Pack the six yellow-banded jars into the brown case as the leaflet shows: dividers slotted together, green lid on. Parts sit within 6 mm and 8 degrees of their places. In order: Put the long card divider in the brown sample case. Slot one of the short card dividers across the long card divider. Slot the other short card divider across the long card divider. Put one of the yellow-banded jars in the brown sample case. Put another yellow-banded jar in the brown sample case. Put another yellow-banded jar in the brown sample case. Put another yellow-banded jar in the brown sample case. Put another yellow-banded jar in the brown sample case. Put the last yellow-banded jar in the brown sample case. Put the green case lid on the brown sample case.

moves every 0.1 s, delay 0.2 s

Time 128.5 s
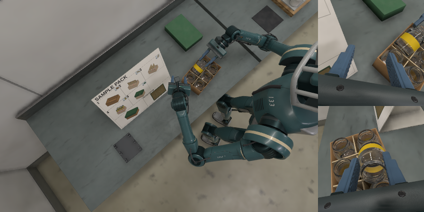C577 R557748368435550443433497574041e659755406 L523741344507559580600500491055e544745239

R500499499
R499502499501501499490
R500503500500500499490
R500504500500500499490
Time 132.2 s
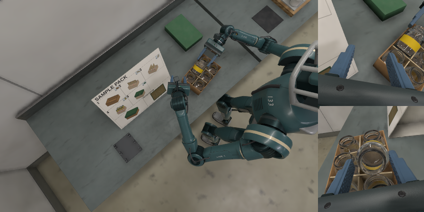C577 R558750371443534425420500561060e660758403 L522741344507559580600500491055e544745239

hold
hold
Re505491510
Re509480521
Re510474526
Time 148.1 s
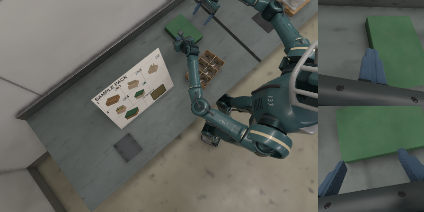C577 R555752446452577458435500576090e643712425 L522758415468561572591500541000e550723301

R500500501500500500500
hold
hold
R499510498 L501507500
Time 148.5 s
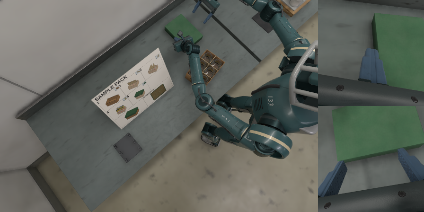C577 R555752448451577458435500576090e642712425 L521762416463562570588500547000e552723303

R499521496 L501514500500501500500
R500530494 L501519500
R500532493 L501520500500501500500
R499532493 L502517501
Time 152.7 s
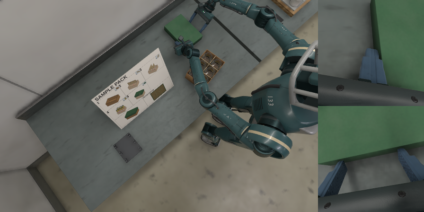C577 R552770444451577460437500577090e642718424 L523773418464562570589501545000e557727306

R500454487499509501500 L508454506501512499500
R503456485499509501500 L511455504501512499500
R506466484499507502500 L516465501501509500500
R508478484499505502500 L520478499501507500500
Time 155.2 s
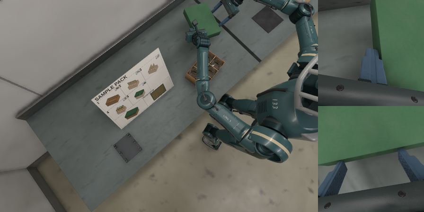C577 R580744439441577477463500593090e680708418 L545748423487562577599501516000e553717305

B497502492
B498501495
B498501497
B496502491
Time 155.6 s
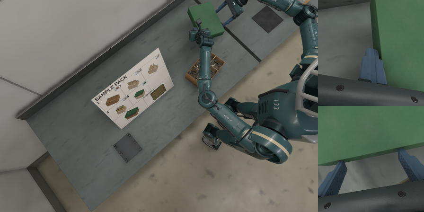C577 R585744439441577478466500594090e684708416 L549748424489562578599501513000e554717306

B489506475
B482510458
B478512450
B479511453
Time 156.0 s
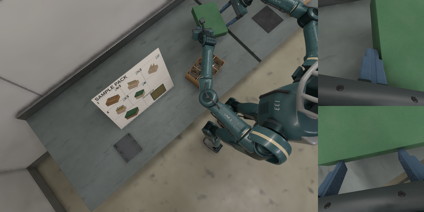C577 R597745439439578482472500596090e694708409 L560749426494562578600501506000e558717308

B485508466
hold
hold
hold
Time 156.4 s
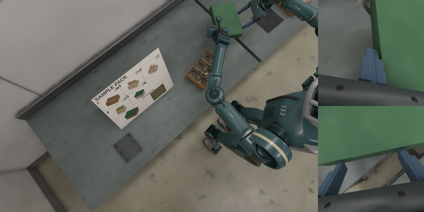C577 R616744436438577489482500598090e710708397 L579748427502562579600502496000e563717310

hold
hold
hold
hold
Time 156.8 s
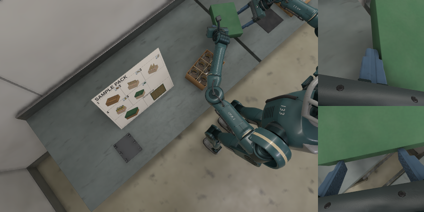C577 R615744437438577488482500598090e709708398 L577748428502562579600501497000e563717310

hold
R493498497 L512498501
R491498496500501502500
R488498488500503502500 L508499495501505499500
R484498478500505503500 L504499488501508499500
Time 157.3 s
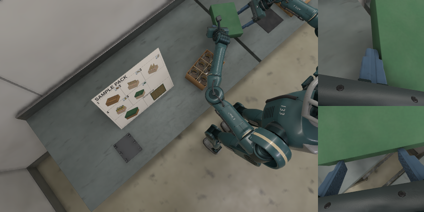C577 R615745437438578489482500598090e709708398 L577748428501562579600502497000e563717310

R481497467500508503500 L501498482501511499500
R478496462500510503500 L499497478501513499500
R477496459500511503500 L498497476500514499500
R476496459500511503500 L498498476500514499500
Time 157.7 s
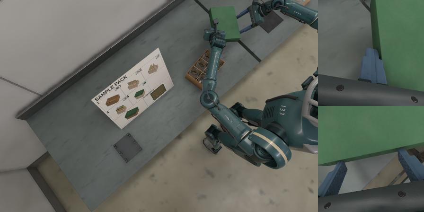C577 R611745426437577496493500600090e714708396 L572748420510562578599502486000e554719303

R476495459500511503500 L499499476500514499500
R475495459500511504500 L499499476501514499500
R475495460500511504500 L500499476501515499500
R475495460500512504500 L501500475500515499500
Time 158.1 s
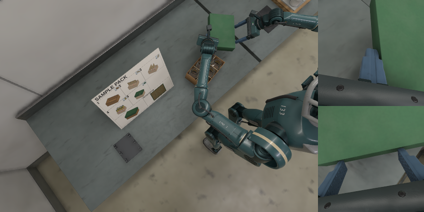C577 R605745409437578506509499600090e714707396 L565747410522562576596502471000e546721293

R474495461500512504500e473501507 L502500475500515499500
R473494462500512504500e468501508 L502500475500515499500
R473494463501512504500e463503508 L503501474499515498500
R473495464501512504500 L503502474499515499500
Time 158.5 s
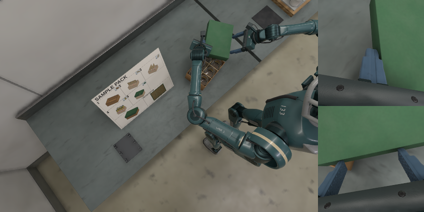C577 R598745392439578516525499597090e705707399 L559746399533561571589503455000e540723285

R473494466501512504500 L504501474500515499500
R472494467501512504500 L504501474500515499500
R472494468501513504500 L504501473499515499500
R472495469501513505500 L504502473499515499500
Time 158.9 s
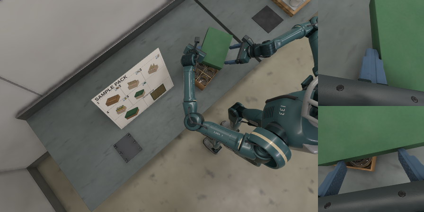C577 R591745375442578525539499592090e687710400 L554746389544561566581504442000e537724279

R471495470501513505500e442502488 L505503472499516499500
R471495471501513504500 L505503473498516498500
R472494475502513504500 L505503474498515498500
R474495479502512505500 L506503476499513499500
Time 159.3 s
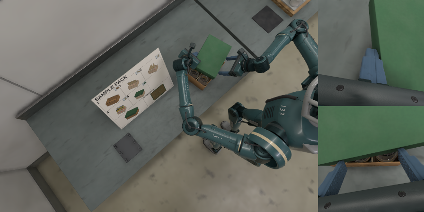C577 R584745359447578534552499585090e663711396 L549745379554562557571504430000e535724275

R478495488501510505500e468498484 L508503480499511499500
R483496496501508504500e480492490 L511503486499509499500
R487496505 L513504491498507499500
hold
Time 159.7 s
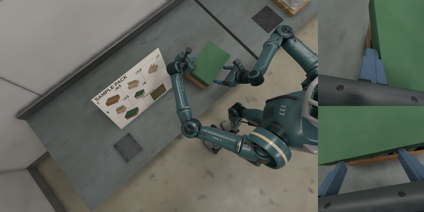C577 R578744349450578539561499579090e649710389 L546745373559562552564504423000e534723272

hold
hold
R494505512501505501500 L515515499498505497500
R497514512500506498500 L517525503497506495500
R496518510502505499500 L515525501500506496500
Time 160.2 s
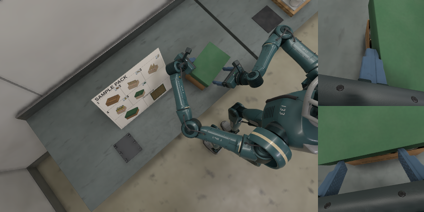C577 R578745348451578539561499579090e648710388 L546745372560562551563503422000e535724273

R495517508506503503500e496498498 L512518497503504499500
R494514507e497494499 L510515495
R493509509e499494500 L509514497
R493505513 L509510501
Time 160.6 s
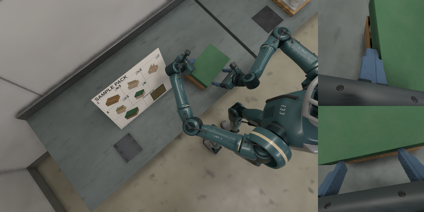C577 R579753349455579542563495577090e647711387 L548754374562559551561504421000e537728274

R493501516 L509506503
R493499515499502502500 L509507502497503498500
R493499512497502501500 L509510499494503497500
R493501511496503500500 L510512498493504497500
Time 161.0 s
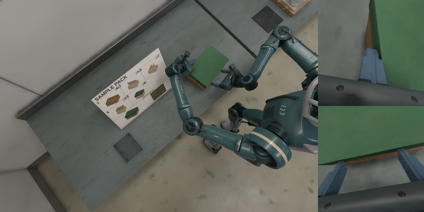C577 R579755351455579542563496577090e649711389 L548756376562559551561503421000e538728277

R493502511496503501500 L510513497493504497500
R493504509 L510513496
R493506508501502502500 L510512495
R493507507 L510511495
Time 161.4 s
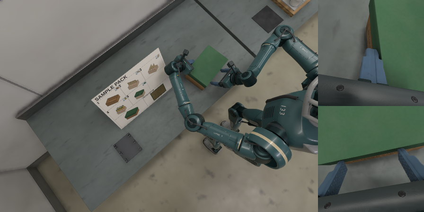C577 R579757351457583535564500577090e651712390 L547761376564561546561495421000e540727281

R493505508 L509509495
R494502509 L510506496
L510504496
hold
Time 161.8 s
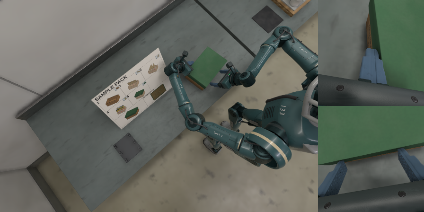C577 R579760351457583535564500577090e651714389 L547764375565561546561495421000e540728280

hold
R498499503 L503501499499500499500
R503497498 L497497503499497499500
R505489496501502502500 L495487504
R505478495 L495475503
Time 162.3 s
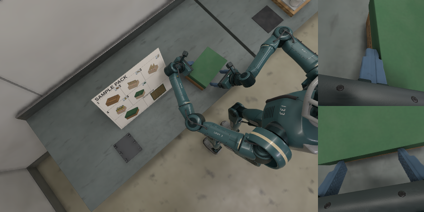C577 R579759351457583536564500577090e650714389 L547764376564561546562494422000e540728280

R503467497 L497466502
R502465498 L498464502
R501476499 L499476501
L499492500
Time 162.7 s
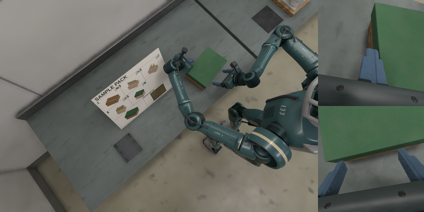C577 R581749349456582537565501576090e649708389 L546753377564561547563494423000e538722282

hold
hold
hold
hold
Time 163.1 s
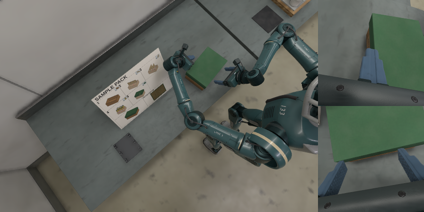C577 R581745349456582537565501576090e649707389 L545749377564561547563494423000e538721282

R507488508 L500488490500500500540
R515477515e519484512 L501477479500500500540
R519474519 L501474473500500500540
R517481518 L501481476499500500537
R510490512 L500490486
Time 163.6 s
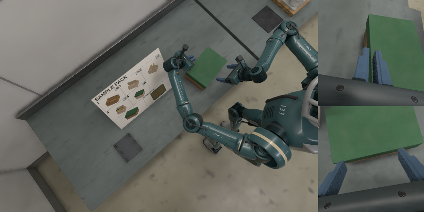C577 R585739353456582537565501576090e656702393 L545743372563561547563494423018e534721274

L500497495
hold
hold
hold
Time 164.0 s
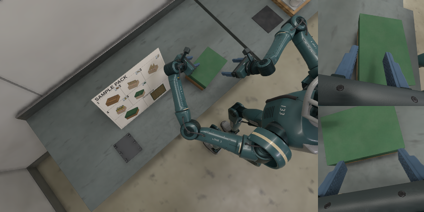C577 R589735357456582537565501576090e659701395 L546739366563562547563493423050e533720270

hold
R500500500
L500499501
hold
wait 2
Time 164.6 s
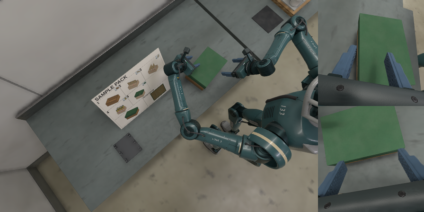C577 R589735357456582537565501576090e659701395 L545739367564561547563493423050e533720271

hold
hold
hold
hold
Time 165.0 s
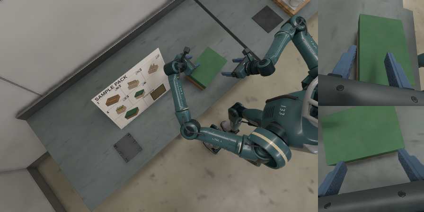C577 R589735357456582537565501576090e659701395 L545738367564562547563493423050e533720271

hold
hold
hold
hold
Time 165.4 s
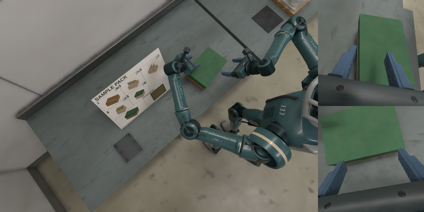C577 R589735357456582537565501576090e659701395 L545739367564562547563493423050e533720271

done
